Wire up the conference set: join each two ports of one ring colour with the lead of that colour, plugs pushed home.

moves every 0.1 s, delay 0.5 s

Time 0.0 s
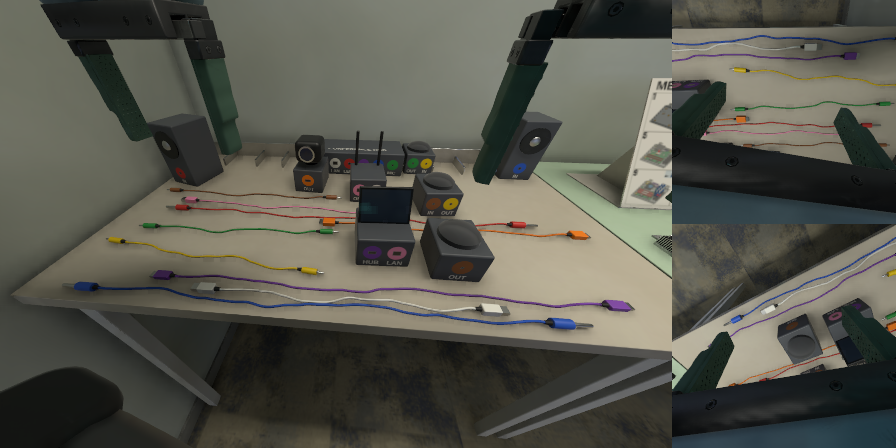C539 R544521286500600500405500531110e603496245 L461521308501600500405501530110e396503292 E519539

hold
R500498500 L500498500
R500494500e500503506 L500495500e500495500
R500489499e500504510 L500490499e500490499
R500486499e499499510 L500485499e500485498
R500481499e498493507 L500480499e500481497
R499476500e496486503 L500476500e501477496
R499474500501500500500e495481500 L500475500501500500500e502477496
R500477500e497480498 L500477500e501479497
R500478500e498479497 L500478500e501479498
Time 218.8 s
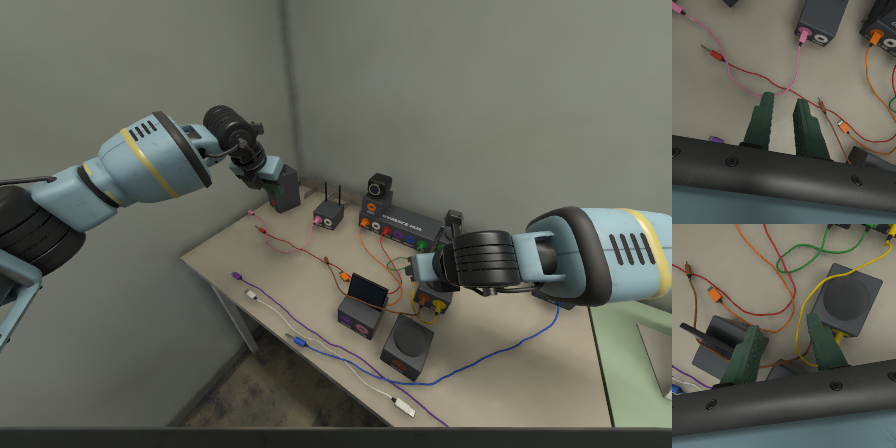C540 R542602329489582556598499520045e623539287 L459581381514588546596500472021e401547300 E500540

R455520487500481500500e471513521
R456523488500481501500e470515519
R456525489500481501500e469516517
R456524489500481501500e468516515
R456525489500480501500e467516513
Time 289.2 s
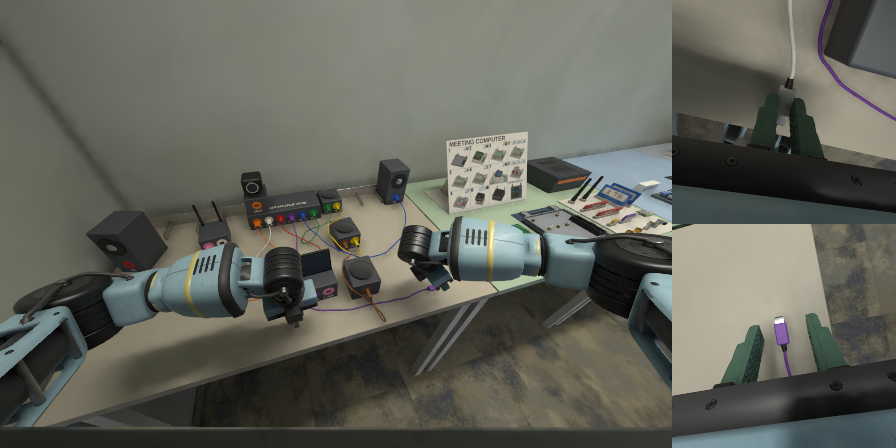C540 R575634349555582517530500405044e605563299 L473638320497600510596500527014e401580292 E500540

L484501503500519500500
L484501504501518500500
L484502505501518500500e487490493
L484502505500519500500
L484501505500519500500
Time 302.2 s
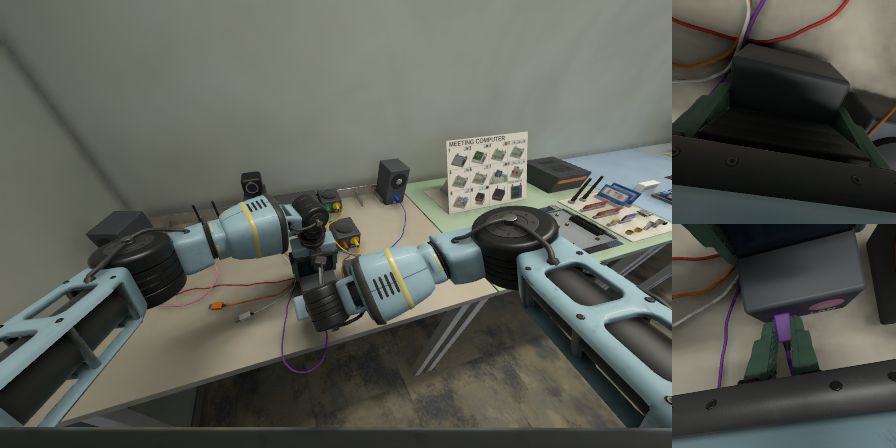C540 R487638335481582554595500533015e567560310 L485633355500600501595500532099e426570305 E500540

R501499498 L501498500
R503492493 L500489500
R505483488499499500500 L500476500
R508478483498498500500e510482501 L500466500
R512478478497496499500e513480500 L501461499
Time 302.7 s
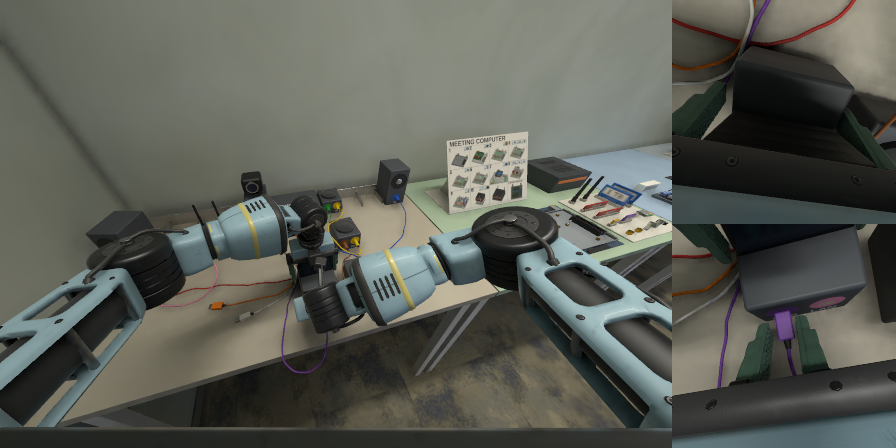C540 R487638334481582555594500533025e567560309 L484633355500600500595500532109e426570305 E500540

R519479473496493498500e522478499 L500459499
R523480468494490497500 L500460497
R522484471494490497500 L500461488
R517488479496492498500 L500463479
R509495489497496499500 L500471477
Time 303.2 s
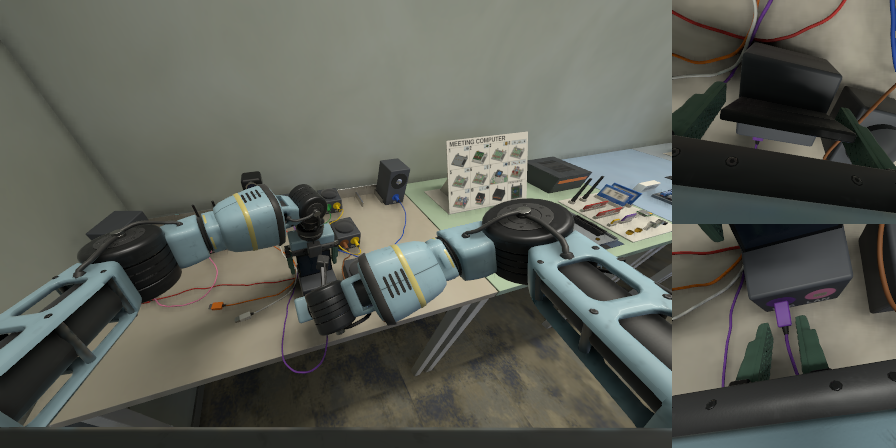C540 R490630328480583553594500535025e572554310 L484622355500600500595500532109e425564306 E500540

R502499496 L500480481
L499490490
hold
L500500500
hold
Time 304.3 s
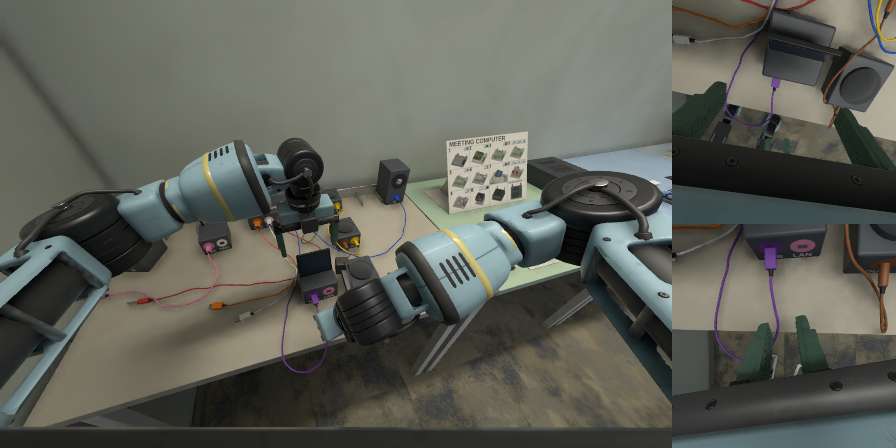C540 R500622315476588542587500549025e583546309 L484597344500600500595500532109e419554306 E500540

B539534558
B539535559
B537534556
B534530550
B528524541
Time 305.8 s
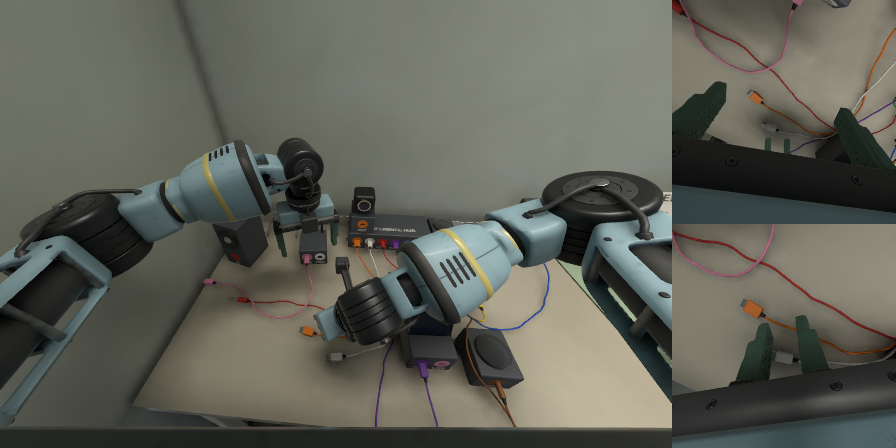C540 R500622315476588542587500549025e583546309 L484597344500600500595500532109e418554306 E500540

hold
hold
R500501499500496500520
R500502497501491500500
R500502496501486501500
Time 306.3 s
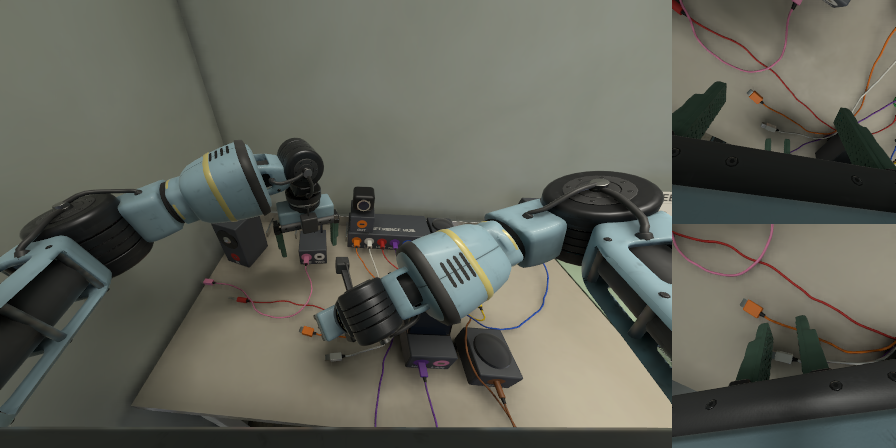C540 R500622315476588542587500549025e583546309 L484597344500600500595500532109e419554306 E500540

R500503495501483501500
R500503495501482501500e512496496
R500504494501482502500e511495496
R500503495501483502500
R500504495501483501500
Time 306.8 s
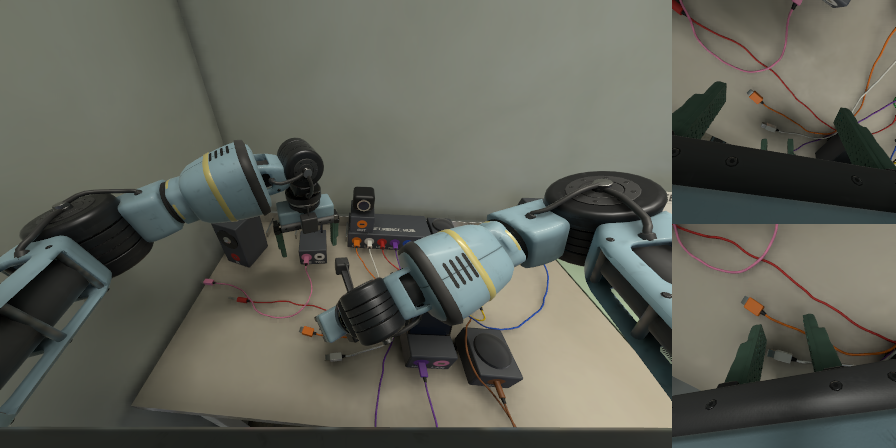C540 R500622314471587539581500559045e586546308 L484597344500600500595500532109e419554306 E500540

R500503495501482501500
R500504494501482502500e507492497
R500503494501482502500
R501503494501482502500
R501504493500483502500
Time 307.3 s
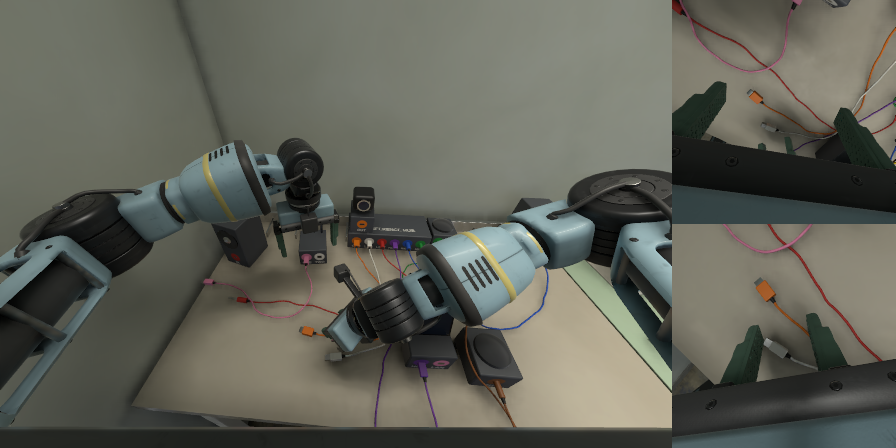C540 R500624311458586529557500582045e592544306 L484597344500600500595500532109e419554306 E500540

R501504493500483501500
R501504494500482501500e495488500
R501504494500482502500e495489500
R501506493500482502500e488486502
R501508493500483501500e481483503
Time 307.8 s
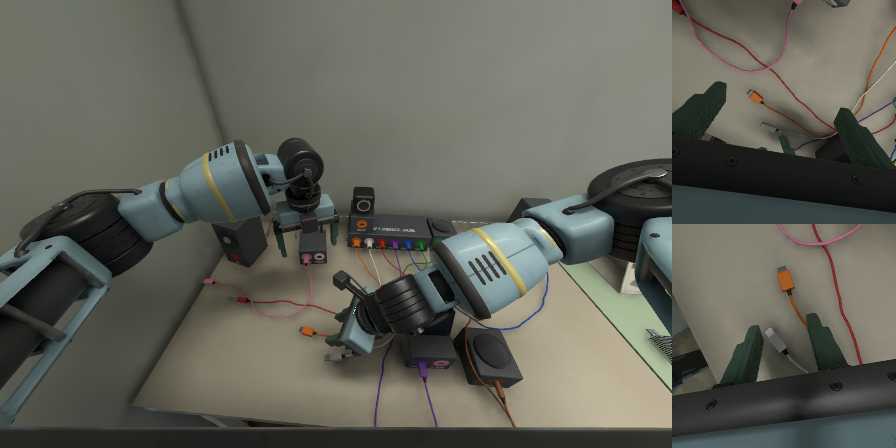C540 R500626308448584516530500595045e594539305 L484597344500600500595500532109e419554306 E500540

R501514497500489501500e487499504
R500519499501495501500e498516504
R501516498500498500500e502518503
Re502506500
hold
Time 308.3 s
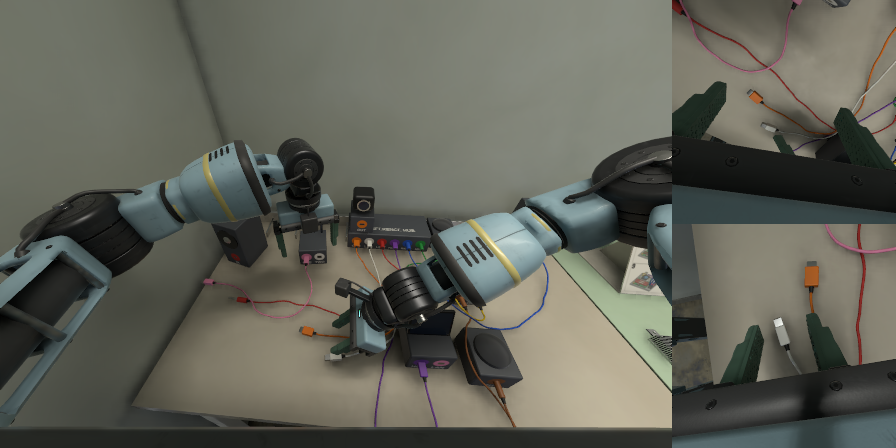C540 R501629304443582498497500600045e588532305 L484598344500600500595500532109e419554306 E500540

hold
hold
hold
R500510498500500500482e507517500
R500520496e513533499
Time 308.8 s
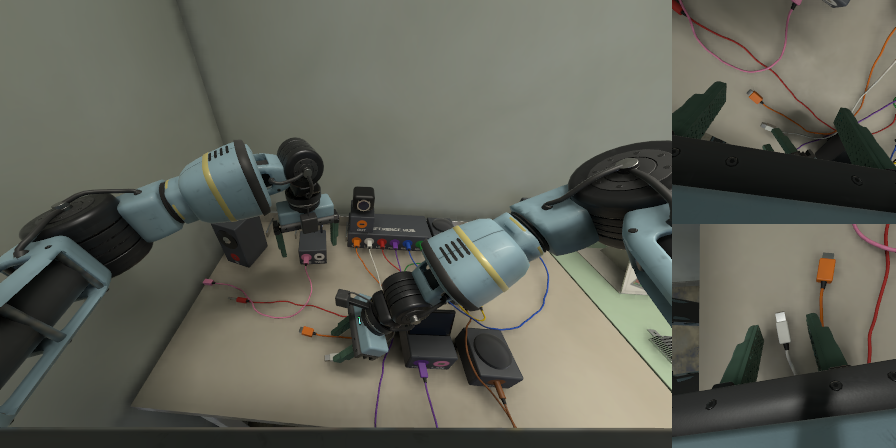C540 R501635304443582494490500599045e588536307 L484597344500600500595500532109e419554306 E500540

R501524496e514538498
R501520498e512533497
R501518498e508526497
R500514499e505519497
R500507501e502510498
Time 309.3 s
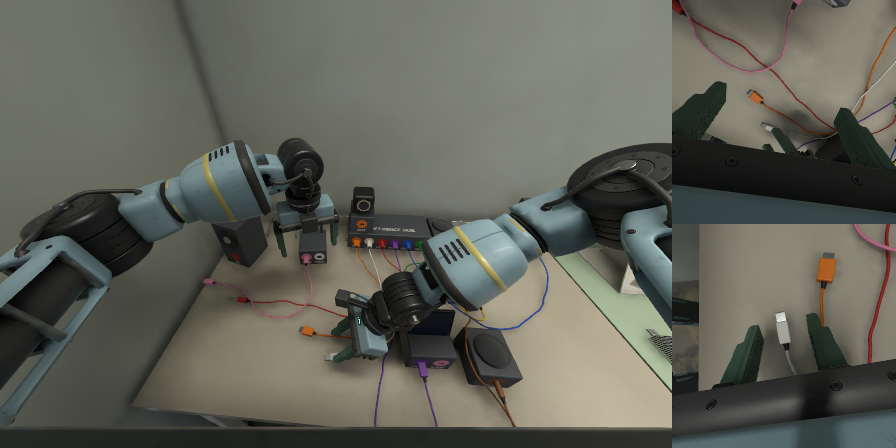C540 R501638303443582494490500599034e591543307 L484597344500600500595500532109e419554306 E500540

R500504500
R500504500500500500474
hold
hold
hold
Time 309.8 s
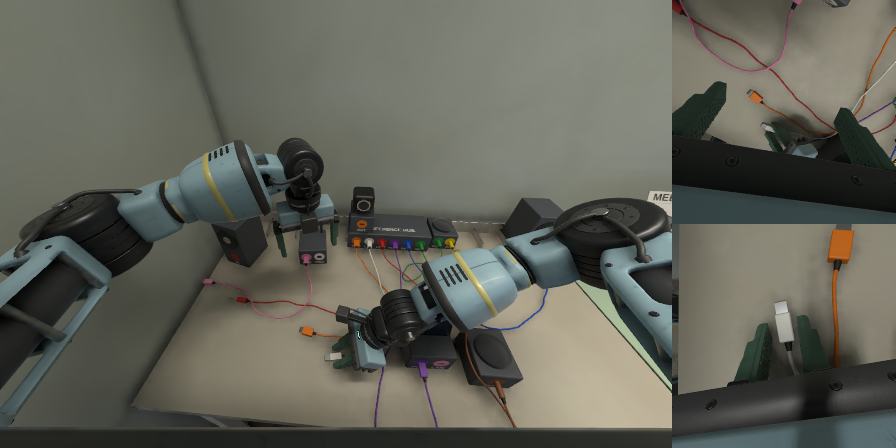C540 R501646302443582494490500599027e594555305 L484597344500600500595500532109e419554306 E500540

hold
hold
R499492501e505500498 L500500509502501497460
R499480502500501499500e510495496 L501501519505503493460
R497471507500505500500 L501502527507504490460
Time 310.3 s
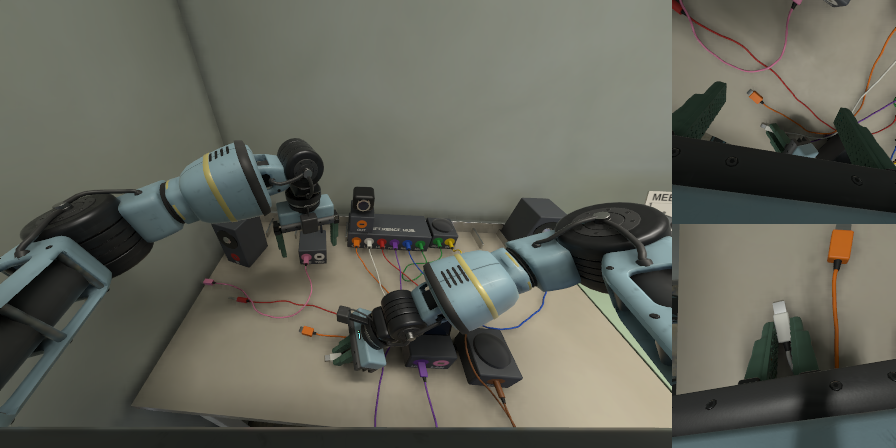C540 R501646302442582494490500599014e595555305 L484598344500600500595500532109e419554306 E500540

R496472512500510500500 L501502532508505488460
R495480518500514500500 L501503535508505487460
R494488523500517500500 L501503535507505487460
R494492526500519500500e500510500 L502503535507505486460
R494492526500520500500e498510501 L502502535507505486471
R493492524500519500500e496510501 L501502535507504486500
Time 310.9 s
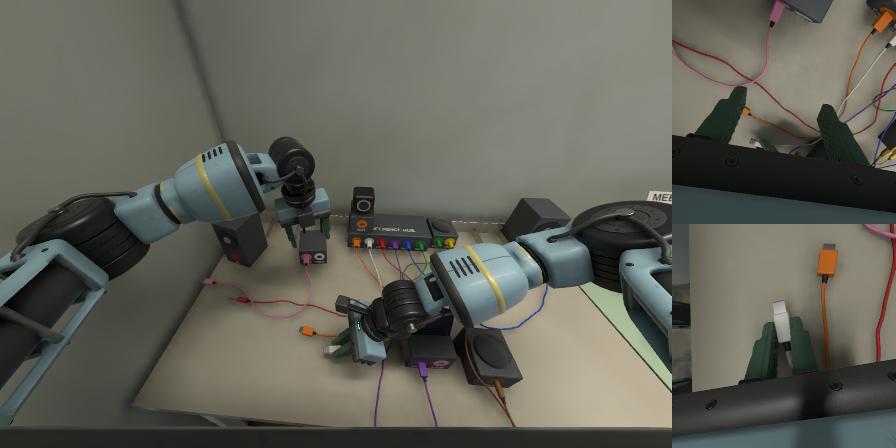C540 R501636305443582499497500600014e599553304 L485598355513599509595485526058e416556305 E500540

R494492524500519500500e494509501 L502501534507504486500
R494493525500519500500e491508502 L502502533506503486500
R494494525500520500500e489508503 L502505531505503486500
R495495524501520500500e488508504 L501509523504502490500
R495497524501519500500e486508504 L501514513502501494500
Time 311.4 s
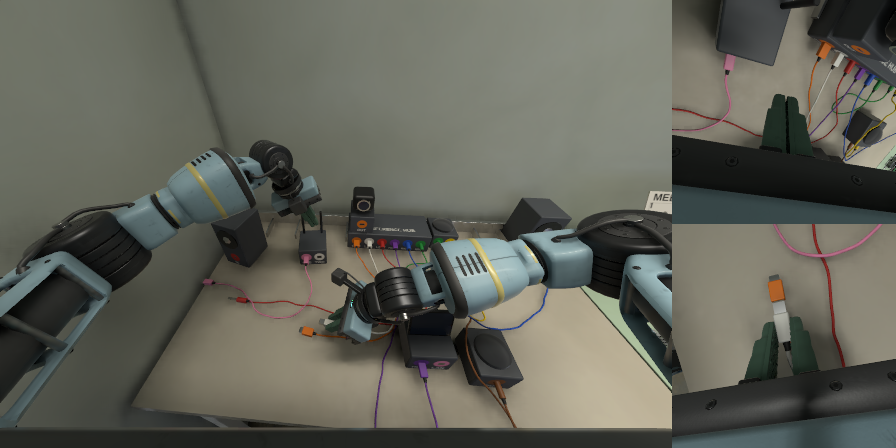C540 R497630319446582519534500594014e599557303 L485599376541589520589456512000e416561304 E500540

R495498524500519500500e484508505 L501510505
R495499524500519500500e482507505
R496502523500519500500e480504505 L499501500
R496502524501519500500e478501505 L499501500
R496503524501519500500e477503505
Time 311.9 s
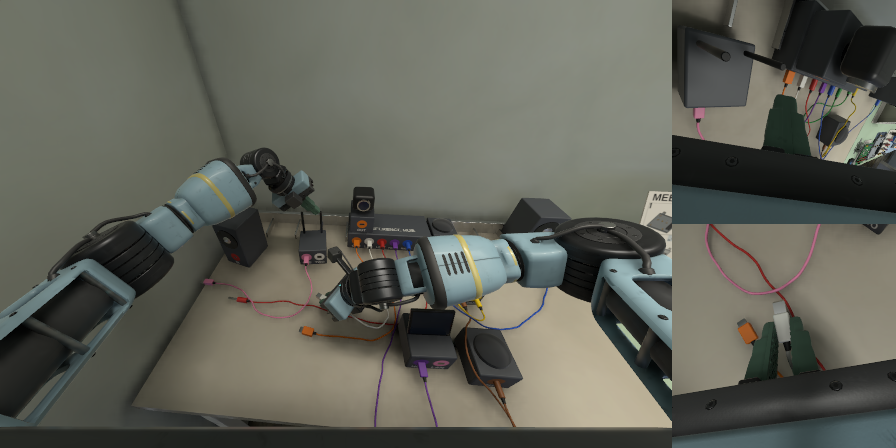C540 R494628331455582536563500578014e593562305 L486603388557579523580440505000e422567305 E500540

R496505523500519500500e476507504
R495505523500519500500
R495504523501519500500
R496504522500519500500
R497505522500519500500
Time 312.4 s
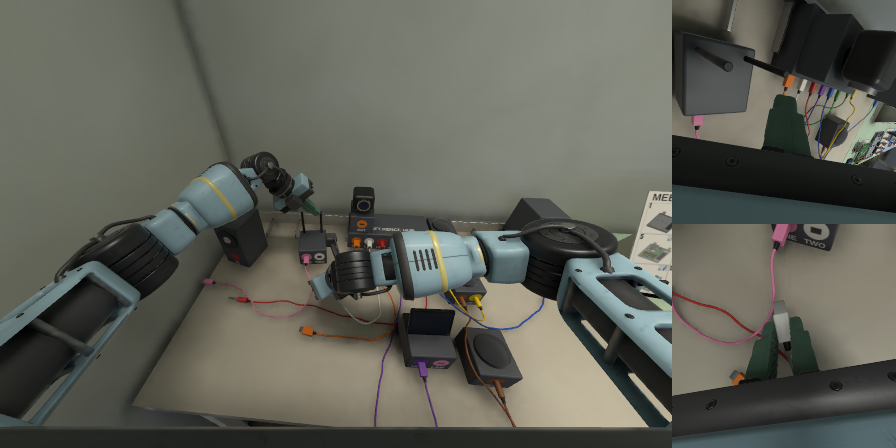C540 R491628344471582550586500551014e582564307 L486603388558578523580440505000e423567305 E500540

R497509522500515499500
R497513522501511499500
R498515520501506500500
R499515515
R500509509500501500500
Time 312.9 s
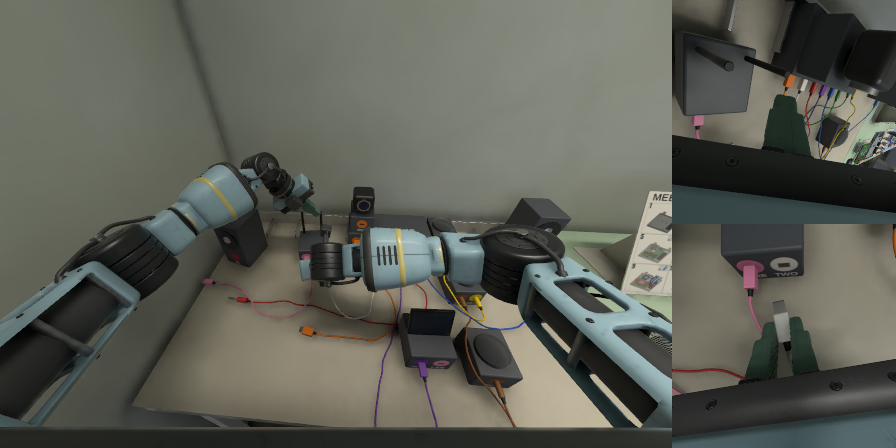C540 R489631356490582556599500517014e568568308 L486603388558578523580440505000e423567305 E500540

hold
hold
hold
hold
hold
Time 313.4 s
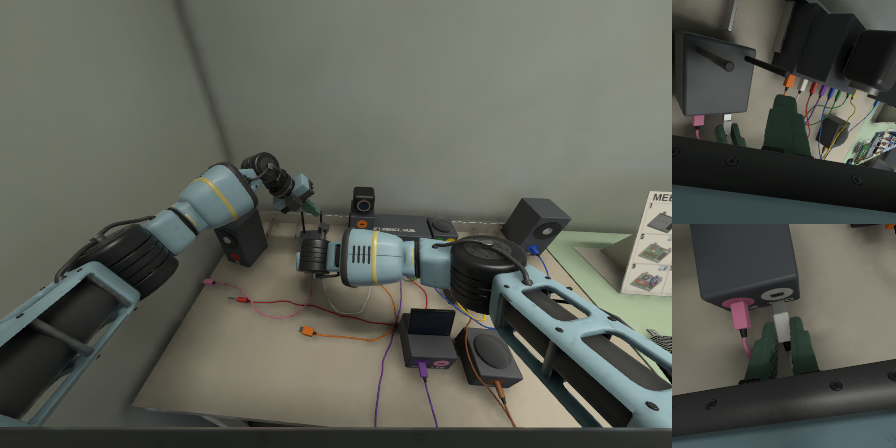C540 R488638365497582558600500506014e559573307 L486603388558578523580440505000e423567305 E500540

hold
R500500499
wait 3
R500502499 L500511500
R500503499 L500522499
L500531499
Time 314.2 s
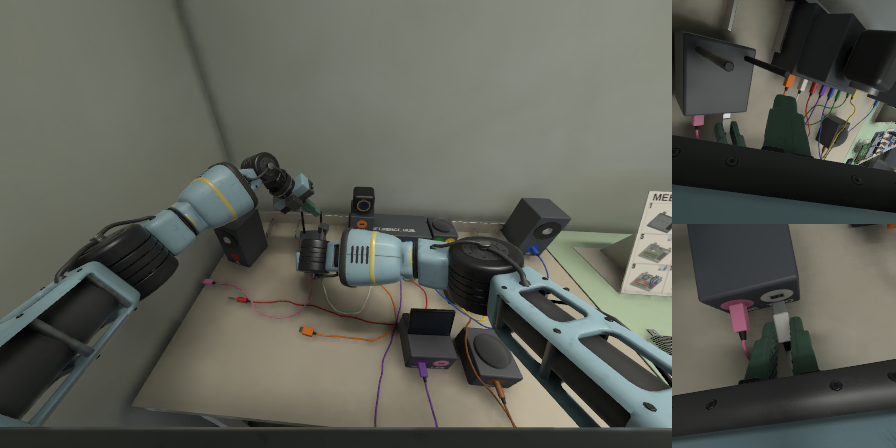C540 R488638365497582558600500506014e559572307 L486603388558578523580440505000e423567305 E500540

L499532499
L499534499
L500531499
L501524499
L500518499
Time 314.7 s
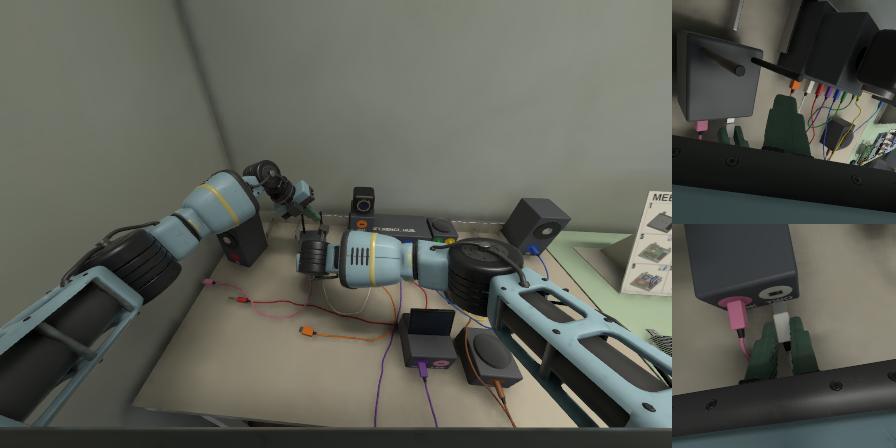C540 R488639365497582558600500506014e559573306 L486611388558578523580440505000e424571304 E500540

L499513500
L500511500
L500507500
hold
hold
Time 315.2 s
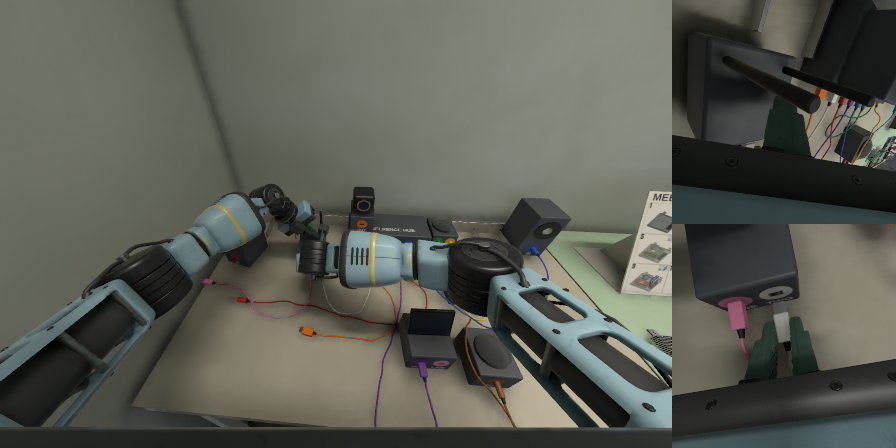C540 R488638365497582558600500506014e559573306 L486626388558578523580440505000e427577303 E500540

hold
hold
hold
hold
R500499502
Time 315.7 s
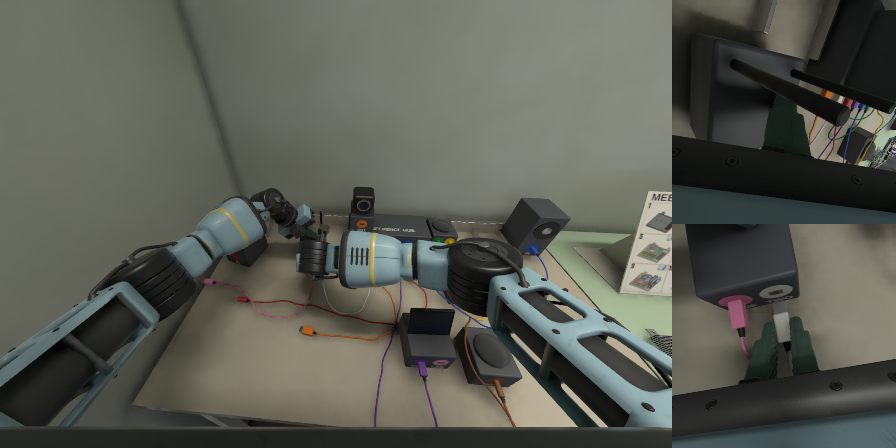C540 R488639365497582558600500506014e559573307 L485627388558578524579439505000e427578303 E500540

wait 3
R499500505 L498513499499500502500
R499500508 L496519497498500503500
R499500510 L495521497
R500501510 L495522497497500503500
R500500511
R502500512501501500500
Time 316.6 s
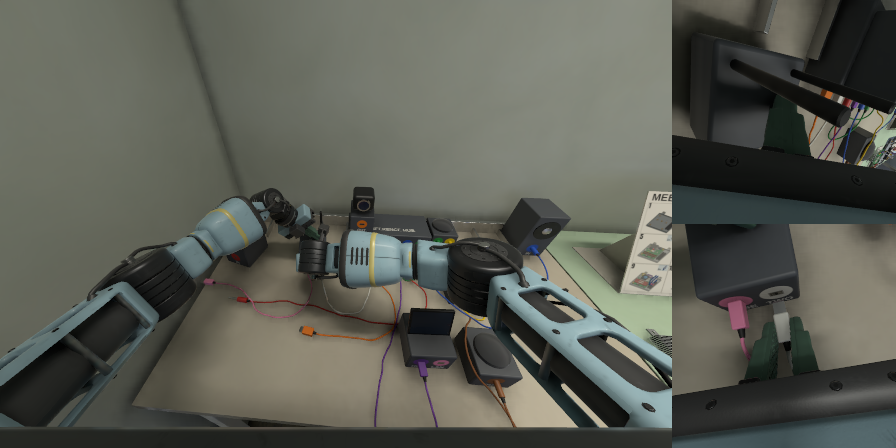C540 R488638366497582558600500506014e559573307 L485627388558578524579439505000e428578303 E500540

R503500514
R505500515502501499500
R506499517502502499500
R506499518
hold
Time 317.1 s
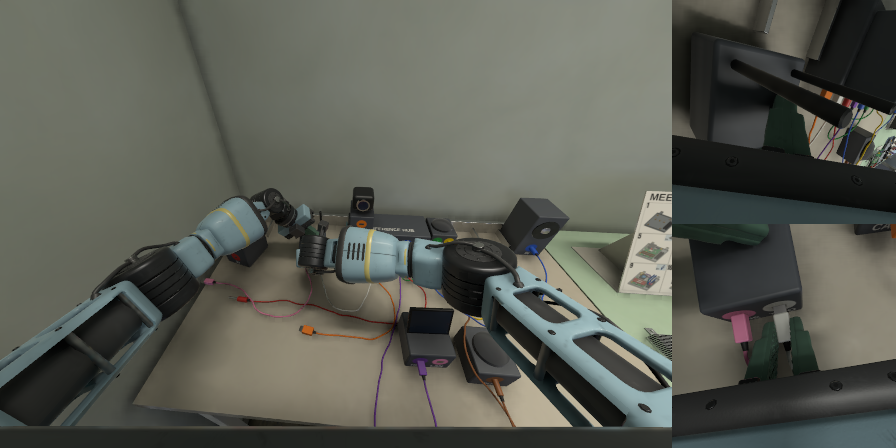C540 R487638370497582558600500506014e556573307 L485628389559577524579439505000e428577304 E500540

hold
R504500509502501500500 L496518497497500503500
R502500504501500500500 L497514498498500503500
R500501501 L497513498
R499501499500500499500
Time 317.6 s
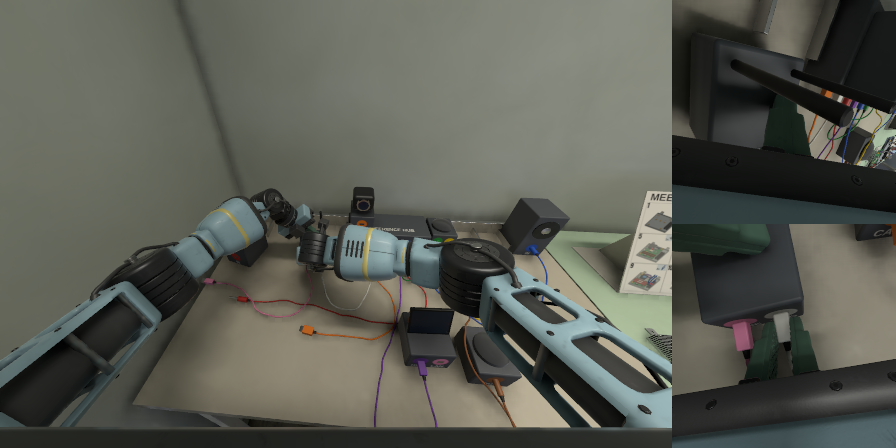C540 R487638371497582557600500505014e556573307 L485627389559577524579438505000e428578304 E500540

R498501499499499500500
hold
hold
R498501499499500500510
hold
R500501500
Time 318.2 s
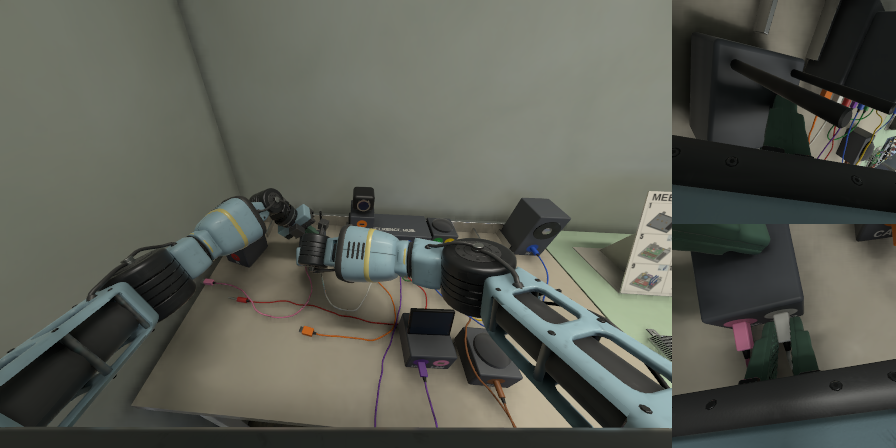C540 R487638370497581558600500506014e556573307 L485627388559578524579439505000e427578303 E500540

hold
R501499500 L497511498
R501491494e506491503 L497500498
R503483488 L497485498
R510478483 L498467500
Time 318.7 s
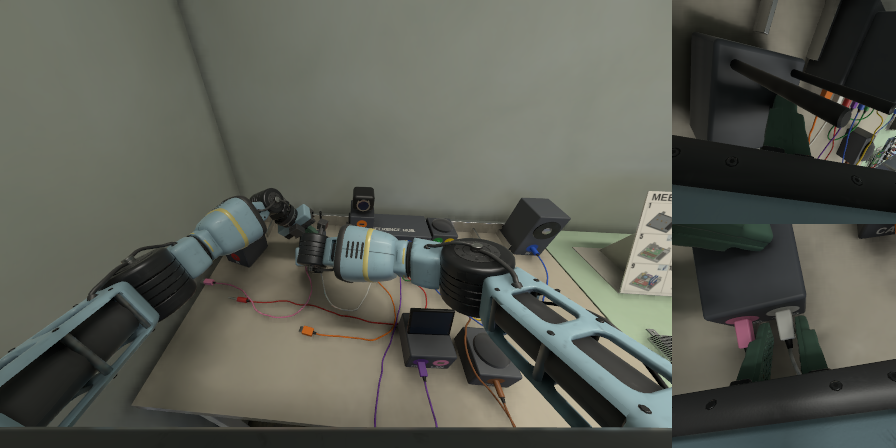C540 R487638370496582557600500506024e556573307 L485627388558578524579439505000e427577303 E500540

R520478481498499500500 L500456500
R534483480496499500500 L500456499
R544488481495499499500 L500459500500500501500
R549490482495499499500 L498469501502498505500
R549489482495499500500e551487491 L498481501504497511500
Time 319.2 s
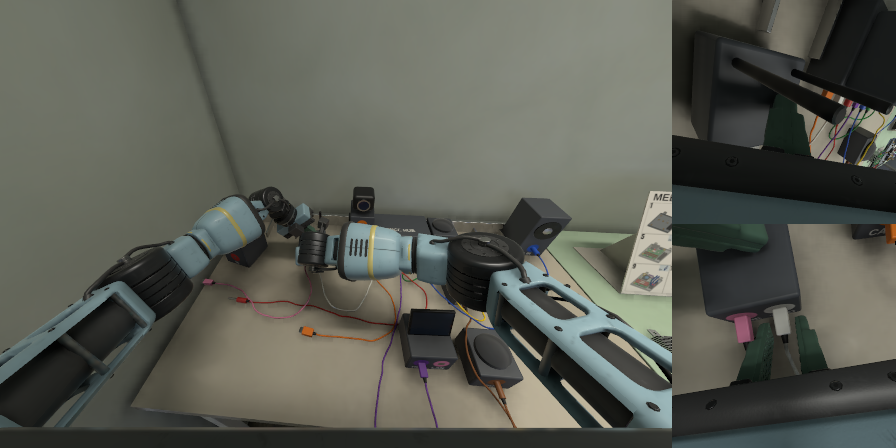C540 R488633366496582557600500506024e562568308 L485623387557579523580440506000e424574303 E500540

R550489481495499500500 L497492501506496515500
R550489482495499499500 L497498502507496516500
R550490482495499499500 L496502502507497517500
R549490482495499500500 L496502501508497517500
R549489482494499500500e544487474 L497501501508498517500
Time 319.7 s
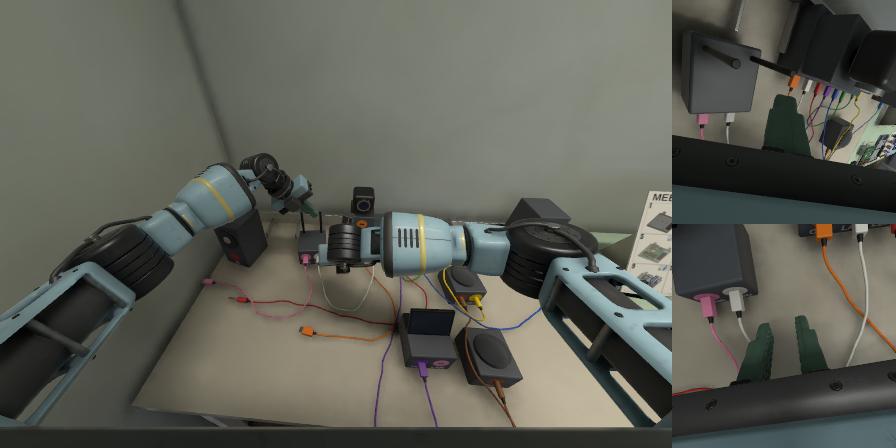C540 R509623356496585552600500508024e587562306 L484602387552581526583445506000e420564305 E500540

R549488482494498499500e541485472 L496501501508498517500
R549488482495498499500e540487469 L497500501508499517500
R549489482495499499500e538490465 L497501501508499516540
R549488482495499499500e535491463 L498507501506499512540
R547487483496499499500e531491462 L499511501504500507540
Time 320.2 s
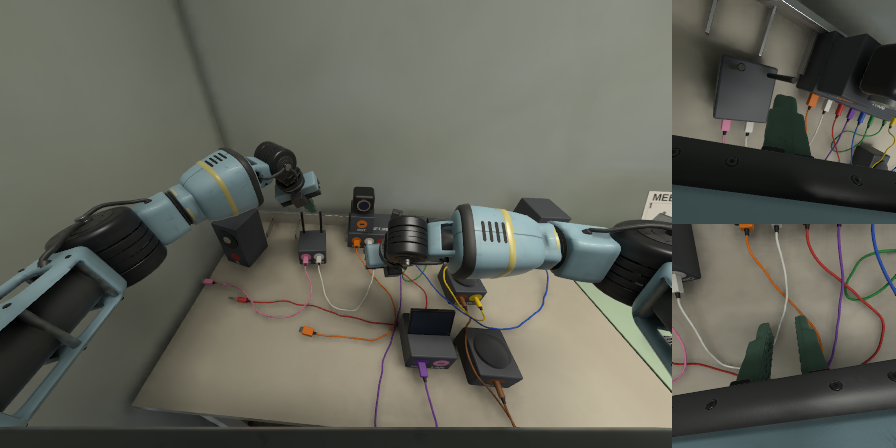C540 R538616346495590544599500510024e613556296 L482600388520589541597475506000e422558306 E500540

R538493485496499500500 L499514500501500504540
R527493490497500500500 L499503501500500501540
R515496495 L500500500500500500540
L500502500500500500540
L500502500500500500536
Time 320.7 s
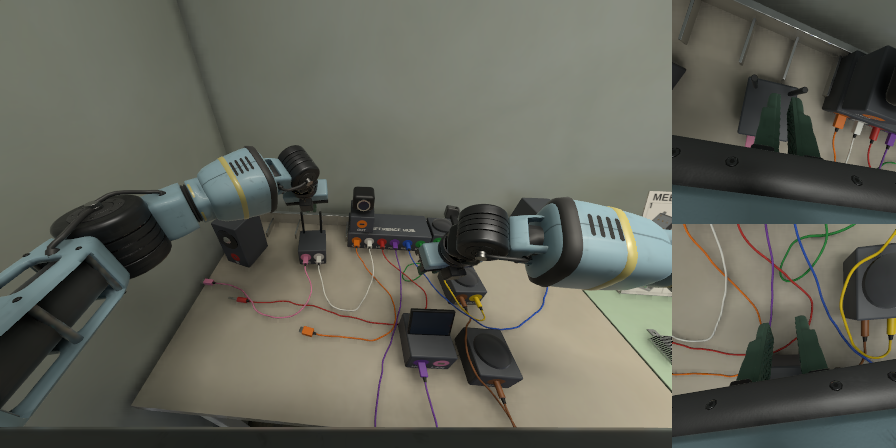C540 R562609337495593537599500513024e633550277 L480601389498586552600498507023e426556307 E500540

hold
hold
hold
R500502499
hold
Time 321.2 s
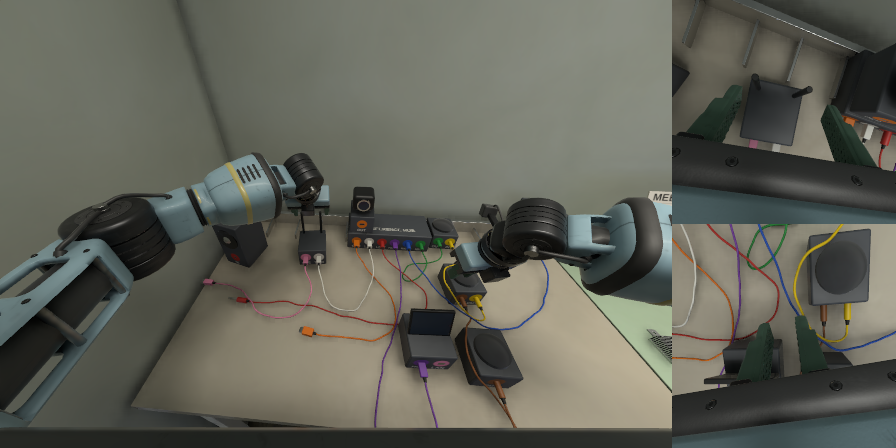C540 R572607333495594534599500513024e637549270 L480603389496585552600500507095e426556307 E500540

hold
hold
L498509497500501500500
L496519494
R500501500 L497528496
L500532499
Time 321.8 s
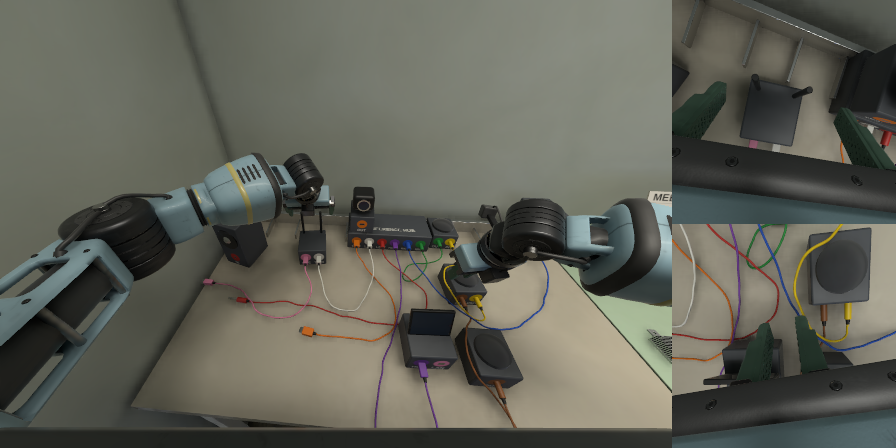C540 R572607333495594534599500513024e637549270 L480603389496585552600500507110e426556307 E500540

L500535500
L500535500
L500535500
L500534500
L500531500
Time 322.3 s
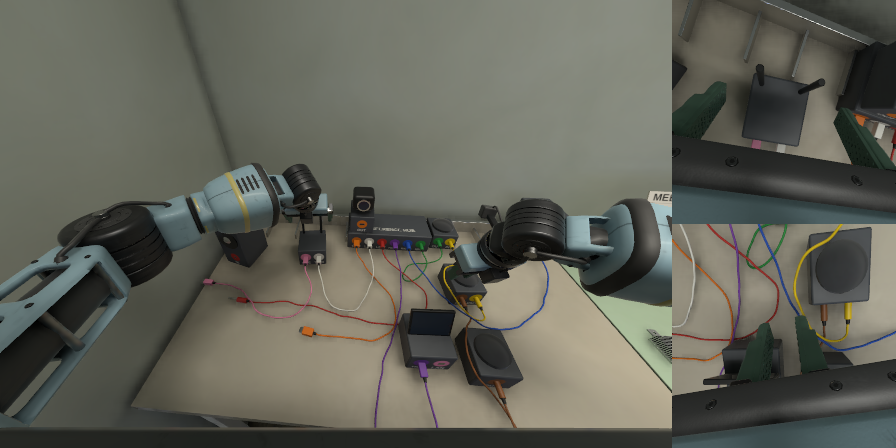C540 R572607333495594534599500513024e637549270 L479614387497585552600500506110e425561306 E500540

L500525500
L500514499
hold
L500500500
L500501500499500500460
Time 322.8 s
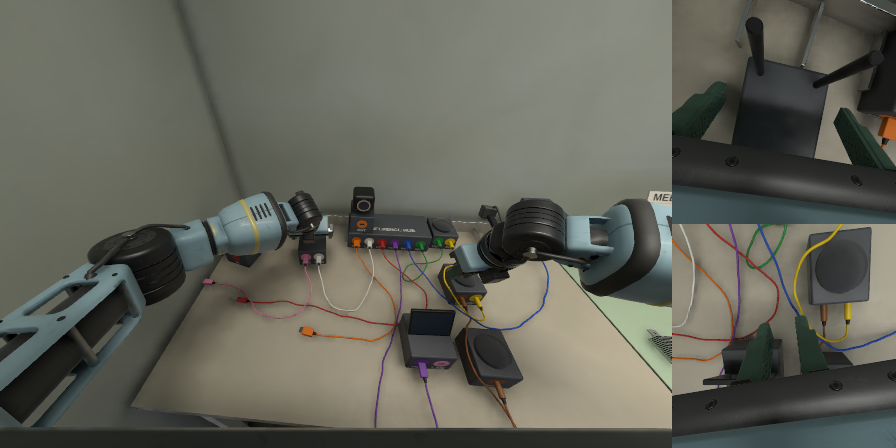C540 R572607333495594534599500513024e637549270 L479632388497585552600500506110e428571305 E500540

L500501500499500500460
L500500500500500500460
L500499500500500500460
L500499500500500500490
L500499500500500500490
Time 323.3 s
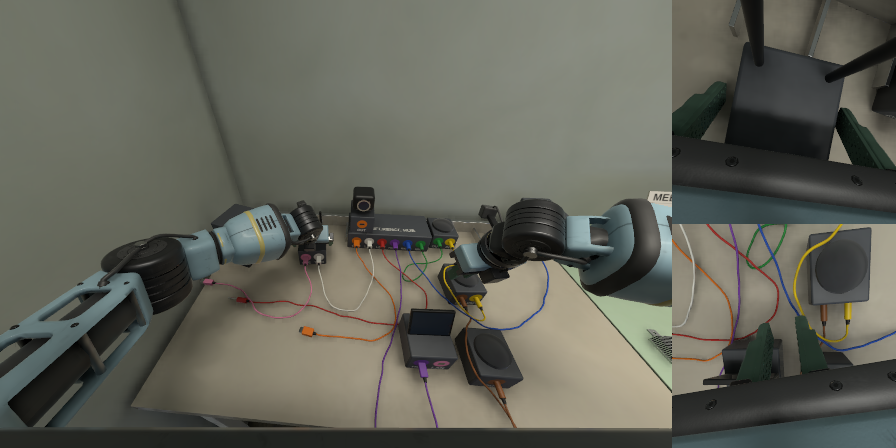C540 R572607333495594534599500513024e637549270 L479636387497585552600500506110e429573304 E500540

L500499500500500500490
hold
hold
hold
hold
hold
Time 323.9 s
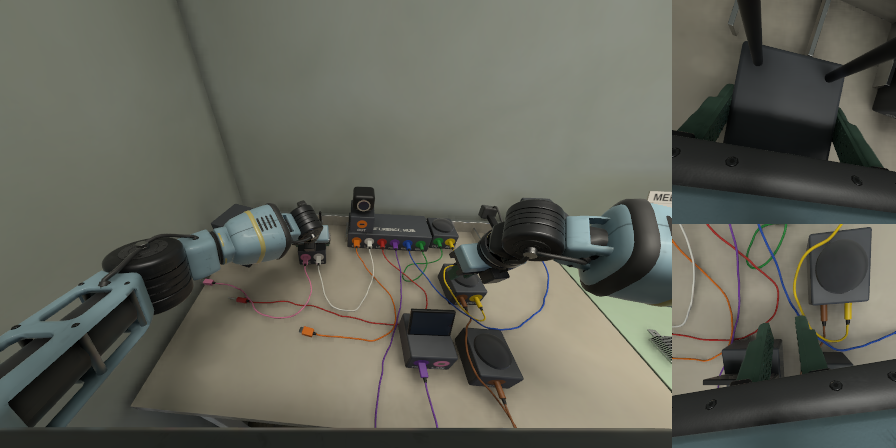C540 R572607333495594534599500513024e637549270 L479636387497585552600500506090e429573304 E500540

hold
L500490500
L500481499
L500475499
L501474495
L501471492
L501468490
L500473489
L501479490
L500489494500499500500
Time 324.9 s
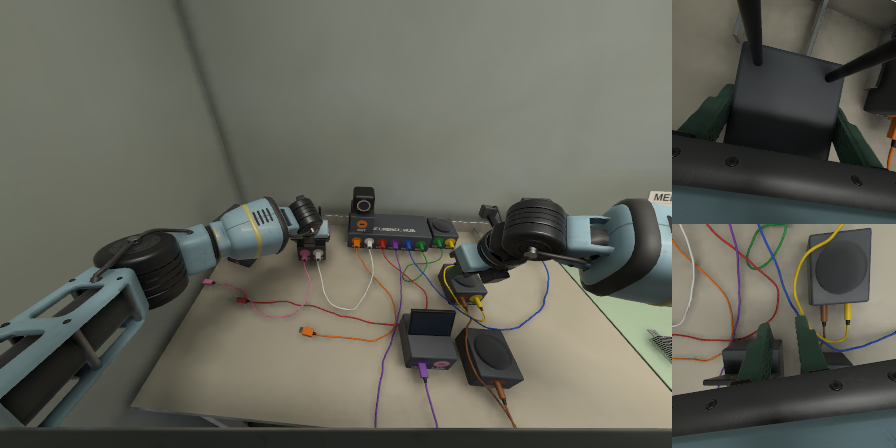C540 R572607333495594534599500513024e637549270 L479629387497586552600500506090e427568305 E500540

L501495498
hold
hold
hold
hold
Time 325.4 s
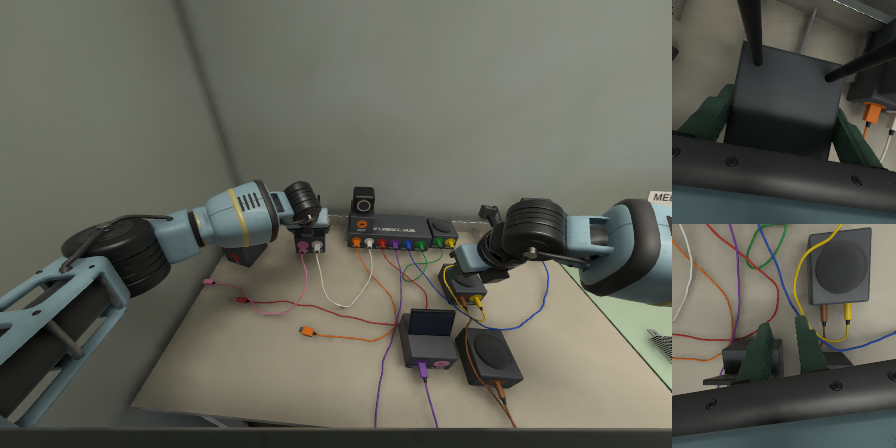C540 R572607333495594534599500513024e637549270 L480616382497585552600500506090e422563305 E500540

L500499499
hold
hold
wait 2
B499497499
B497492498
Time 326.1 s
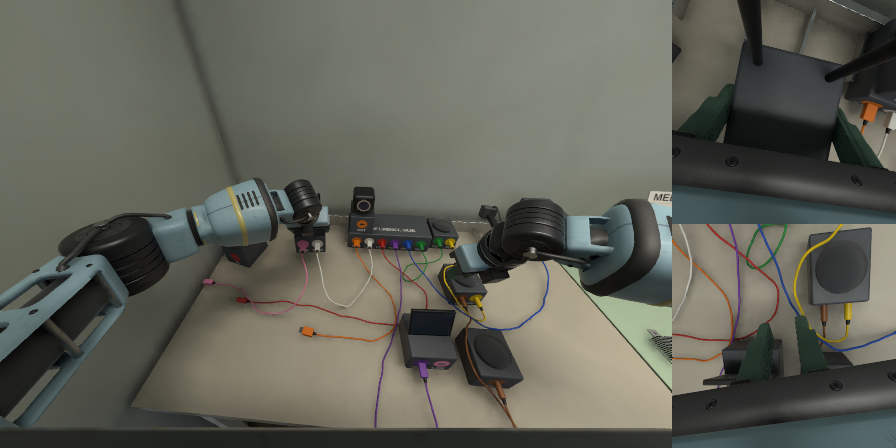C540 R572607333495594534599500513024e637549270 L480616382496586552600500507090e422563305 E500540

B494486497
B492481495
B490476494
B489472493
B487469492
B486467491
B485465491
